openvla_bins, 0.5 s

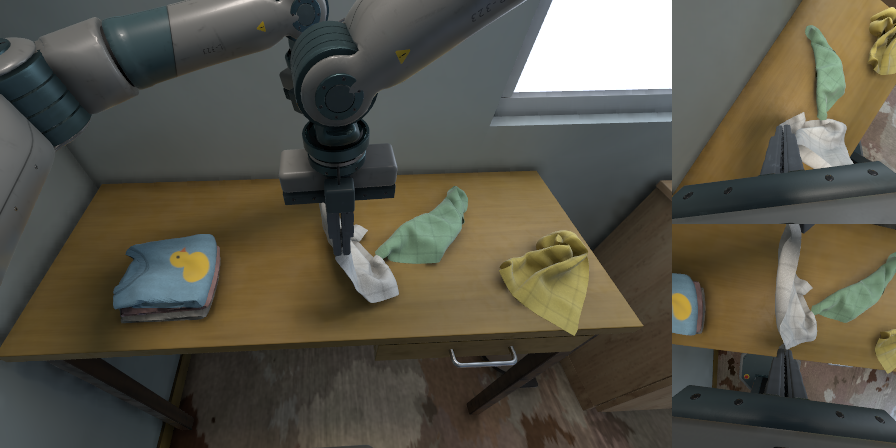R 9 31 493, 4 63 77, 100 -7 0, 2. L -3 -129 632, 19 61 77, 69 47 -55, 2. Base. Head -3 49. Camera 1419, 0 -66 -75

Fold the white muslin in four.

82 147 146 129 134 123 1 83 147 147 128 123 132 0 128 128 128 128 128
